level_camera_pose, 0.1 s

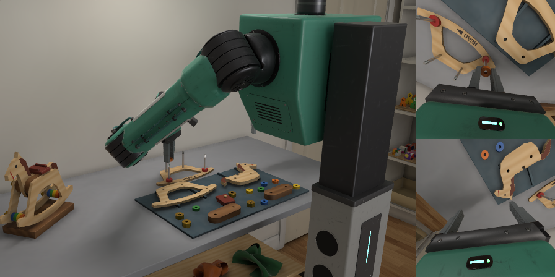R 240 496 1670, -1 100 0, -95 -1 -32, 110. L -132 571 1539, 0 100 0, -37 0 -93, 22. Base. Camera 673, 1 31 95, 100 -2 0
R560624667499600500405499468110 L467643635500600500463500407022 B500500500

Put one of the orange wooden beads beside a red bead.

L467645635500600500463500407012
